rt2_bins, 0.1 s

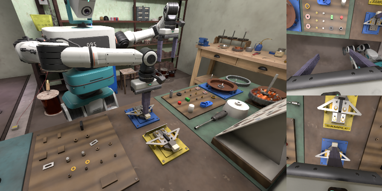R 472 76 51, 0 0 -100, -24 -97 0, 0. L 314 400 219, 0 0 -100, 0 -100 0, 128. Base. Camera 832 -282 444, -62 59 -52, 68 74 2

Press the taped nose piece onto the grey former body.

0 126 129 132 128 128 133 217 128 128 128 128 128 128 0 128 128 128
